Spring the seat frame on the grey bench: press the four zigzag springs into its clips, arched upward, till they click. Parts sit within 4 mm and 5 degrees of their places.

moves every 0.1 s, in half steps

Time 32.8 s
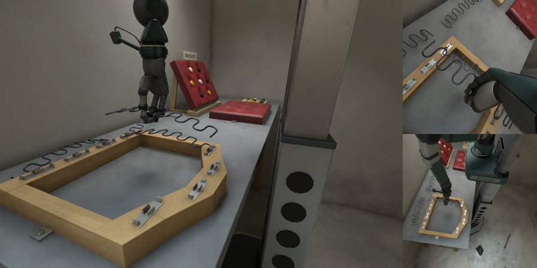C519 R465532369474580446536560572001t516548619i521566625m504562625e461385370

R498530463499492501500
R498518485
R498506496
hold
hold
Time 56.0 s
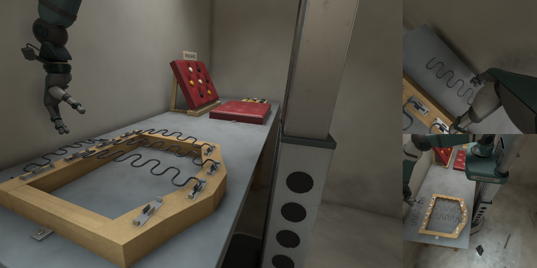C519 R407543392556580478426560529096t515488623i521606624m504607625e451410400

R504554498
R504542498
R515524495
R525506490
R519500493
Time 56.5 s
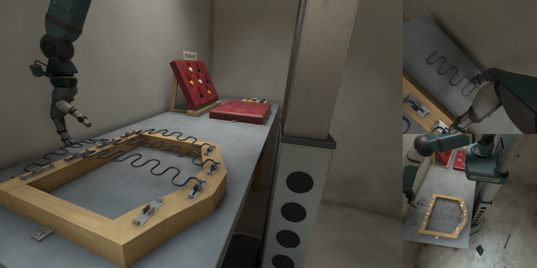C519 R410550390556580478425560529096t515488623i521606624m504607625e452417399

hold
hold
hold
R492514503t500516501i500487501m500489500
R483530507t500517501i500485501m500487500
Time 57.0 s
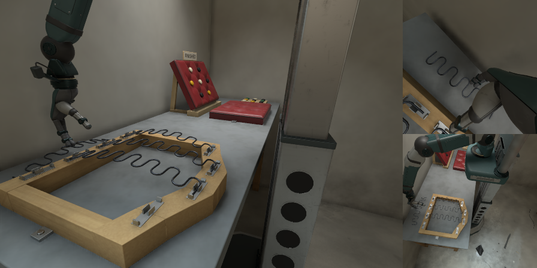C519 R409552390556580478425560529090t515495624i521599626m504601625e452418399

R486534506t500516501i500486500m500488500
R496530502t500513500i500489500m500488500
R505524497t500514500i500487500m500488500
R512520495t500514500i500487500m500488500
R512520495t500512500i500488500m500488500
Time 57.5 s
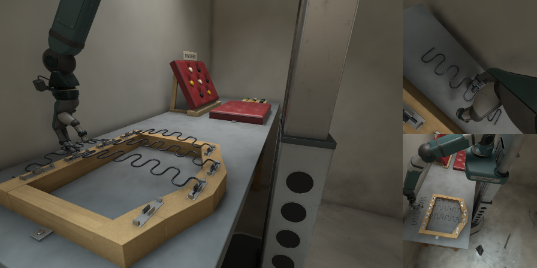C519 R410559390556580478425560529048t515517624i521578625m504583625e454428399

R510520498t500509500i500490500m500488500
R507516498t500501500i500495500m500489500
R505512497t500502500i500496500m500495500
R504508498t500499500i500499500m500501500
Rt500506499i500495499m500501500
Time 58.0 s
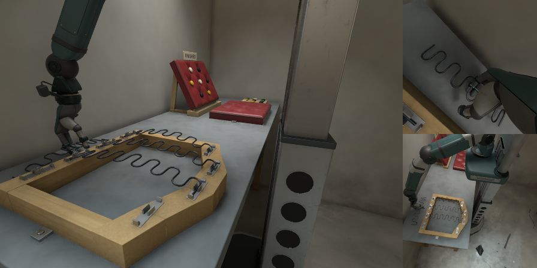C519 R411562390555580478425560529033t515522624i521570625m504570625e455430399

Rt501512497i500491498m500498499
Rt501517496i500489497m500497499
Rt499504501i500499501m500501501
Rt499505501i500502501
Rt501509499m500496501
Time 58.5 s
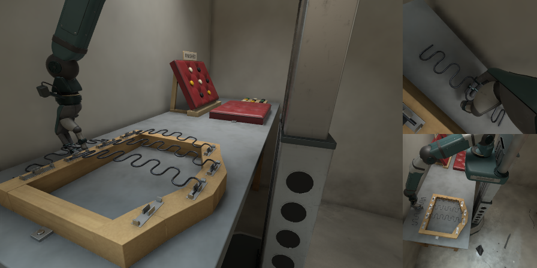C519 R411562390556580478425560529017t515534623i521565625m504568624e455431399

Rt502513497i500502501m500496501
Rt502513496
Rt502514495m500496501
Rt502514494i501500500m500496501
Rt501514494
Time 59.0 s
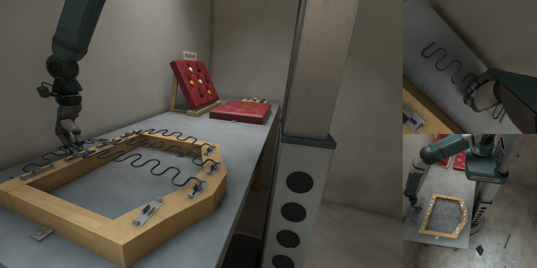C519 R411563390556580478425560529003t517547620i521567626m504563626e455431399

Rt501515492i501499499m500495499
Rt501515492i501498500m500494498
Rt501515491i500497499m500493497
Rt500514492
hold
hold
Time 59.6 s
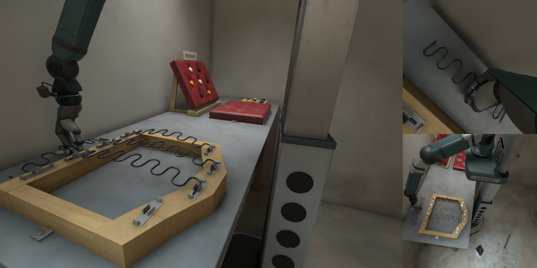C519 R411563390556580478425560529000t517548619i521566625m504560625e455431399

R500492500
R500478500
R500460500
R501446499
R507428490500502500500
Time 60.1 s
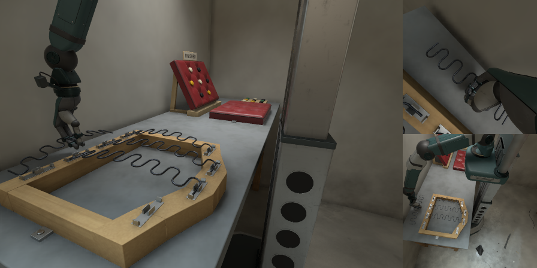C519 R411555390556580478425560529000t517549619i521566625m504559624e453421399

R514416475500508500500
R526414453500524500500
R537422434499542501500
R545436422499556501500
R549452418499562499500
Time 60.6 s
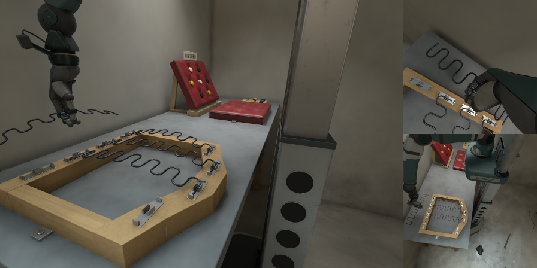C519 R419534375546581463435559549000t517549619i521566625m504559624e453395390

R551466419499566499500
R548474419499566499500
R548482419499566499500
R549488418499566499500
R549494418499566499500
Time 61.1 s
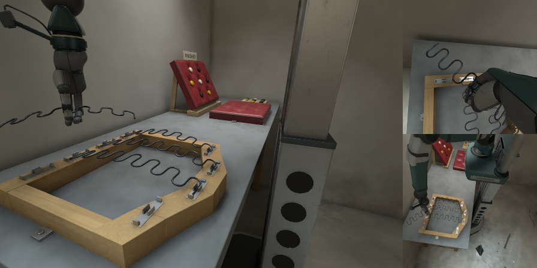C519 R431528353516580442475560576000t517549619i521566625m504559624e459385373

R549496415499566499500
R552504415500566497500
R552510415500566497500
R546520418500558497500
R541526427501546499500
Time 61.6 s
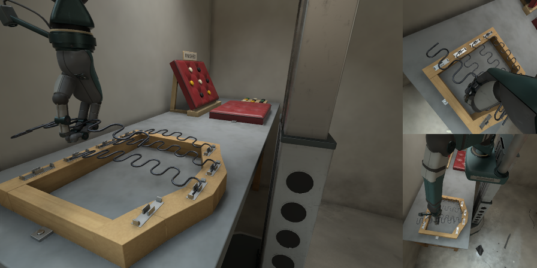C519 R443530330482580442522561576000t517549619i521566625m504559624e470386353

R528530450501528499500
R516530474500512500500
R505520491
hold
hold
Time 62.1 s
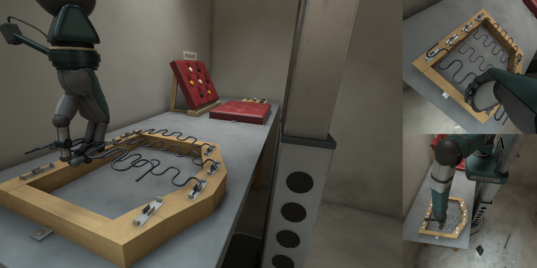C519 R447536322475580445533560573000t517549619i521566625m504559624e474393347

hold
R499512501496498504500
R497526503493498507500
R497536503492498509500
R497538503493498507500
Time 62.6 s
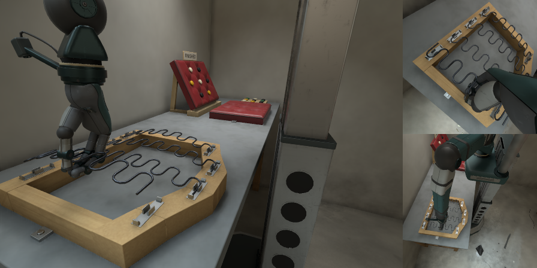C519 R446542322472576441528565570000t517549619i521566625m504559624e473397347

R499532501496500504500
R499526501
R501522501
R500516500
R501512501
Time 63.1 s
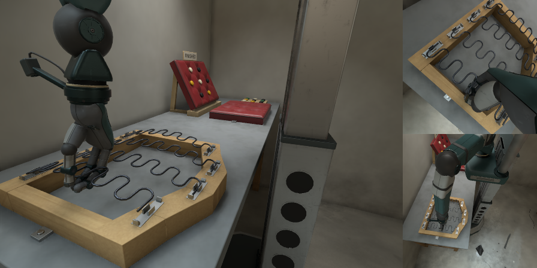C519 R446548322471575440528566570000t517549619i521566625m504559624e473404346

R500510500
R500514500
R503518500
hold
hold
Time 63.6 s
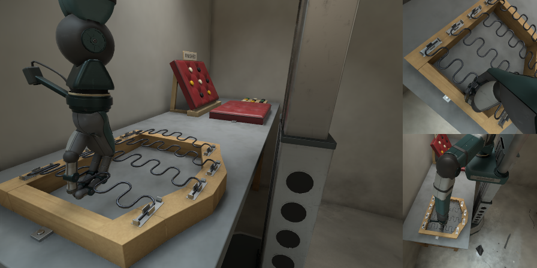C519 R446551322471575440527566570000t516550619i521566625m504559624e473407346

hold
Rt497490503i500505500m500504500
Rt498491501i499508501
Rt497487504i499509502m501506501
R500502500t496483505i498509501m501509503
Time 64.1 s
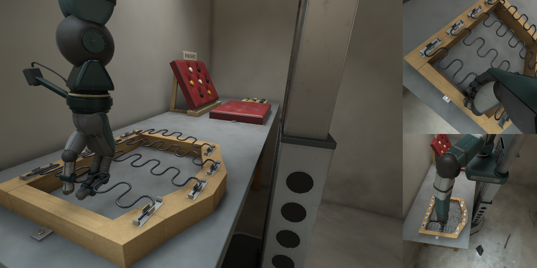C519 R446551322471575440528566570014t514539621i520574626m505563625e473407346

Rt496483504i499509501m501509503
Rt496482503i500509501m500509503
Rt496482501i501509500m499509502
Rt496482501i501509500m499509502
Rt497484500i501508500m499509502
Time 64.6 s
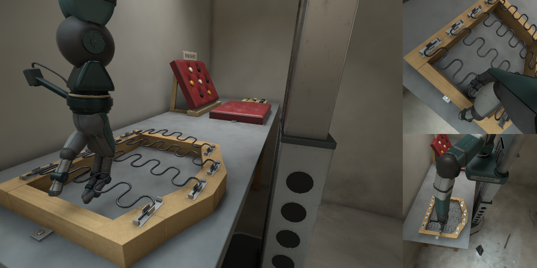C519 R446551322471575440528566570056t508512626i520588627m505578629e473408346

Rt498487500m500508501
Rt498488499i500505500m500507500
Rt498488498i500505499m500506499
R500496503t509493499i501506499m500515496
R502486507t510489498i501512497m500521496
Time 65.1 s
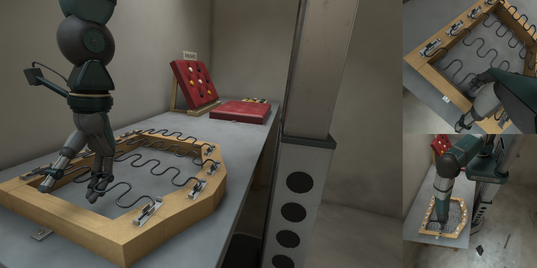C519 R446551323471575440528566570084t509496624i521597626m504592628e473407346

R503474511
R505464515503500497500
R505458518504500496500
R505458518505502494500
R505460515505502494500
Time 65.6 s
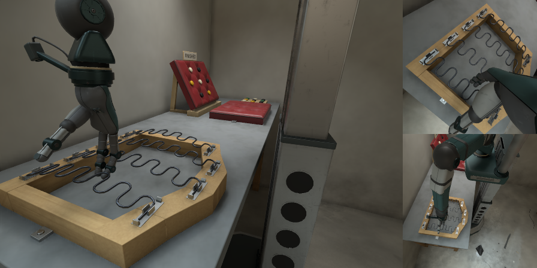C519 R448541327473578443530563571096t515488623i521606624m504606625e472397348

R502460504505500494500
R495462493504500496500
R487474475503500497500
R482488463
R482502463
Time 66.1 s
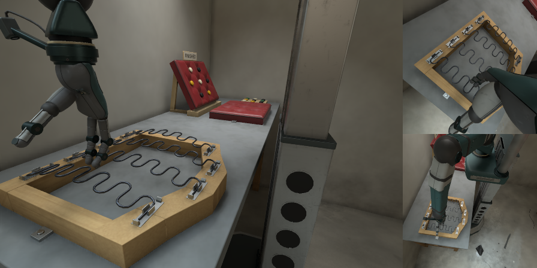C519 R445534322476580445532560573096t515488623i521606624m504606625e473391348

R489516474
R495522488
R498524496
R499524499
R497530497
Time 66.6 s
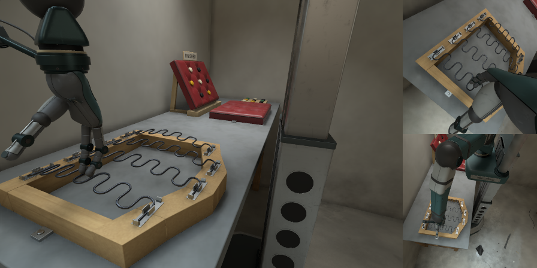C519 R445537320477581446533559574096t515488623i522603625m504603626e474396346

R497528495
Ri499504499m500505499
Ri499506498
R497526492495500506500m500507499
Ri499507497
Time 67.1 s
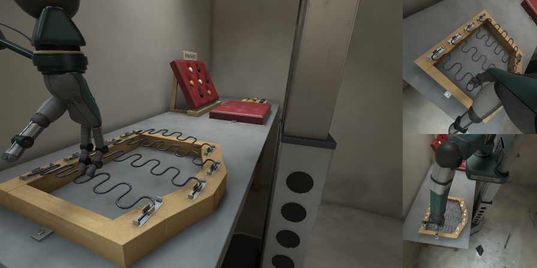C519 R444538320478582447534557575096t515488623i521602625m504603625e473396346

Ri499506498m500507499
R498522493i499504498m500508499
R498504493i499503499
R501482496i499501500m500508499
R515454511i499499501m499508499
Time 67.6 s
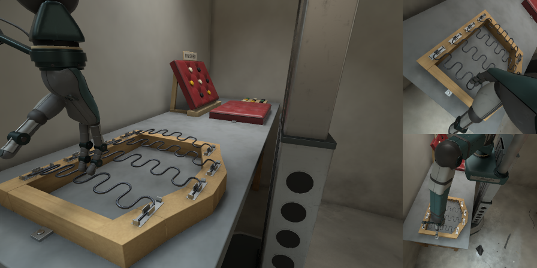C519 R444535320477581446533559574096t515488623i521605624m504611625e474394346

R533432529495500506500i500500501m499500500
R546420541i501501500m500496501
R552418547m501495501
R549426544
R543436539501500499500m500498500
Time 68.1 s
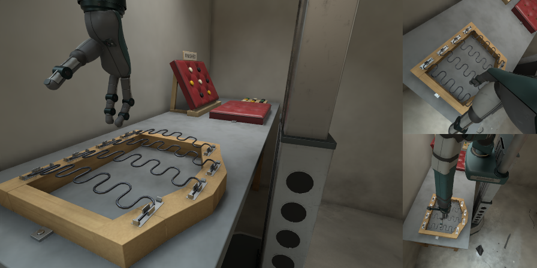C519 R457514331475579444532561573096t515488623i521602626m504607625e479371351

R533452529i500504499
R524466521
R512484511
hold
hold
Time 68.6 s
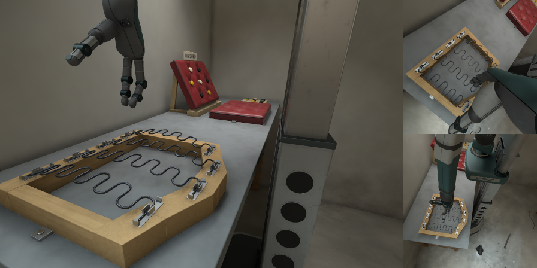C519 R461508334475580445532560573096t515488623i521606624m504606625e482363353

hold
hold
hold
hold
hold
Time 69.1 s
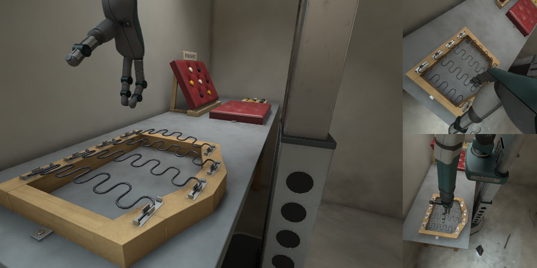C519 R461508334476580445532560573096t515488623i521606624m504606625e482363353

hold
hold
hold
hold
hold
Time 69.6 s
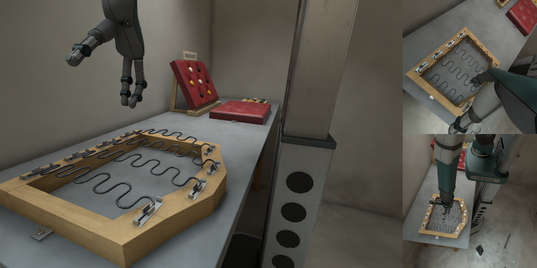C519 R461508334476580445532560573096t515488623i521606624m504606625e482363353

done
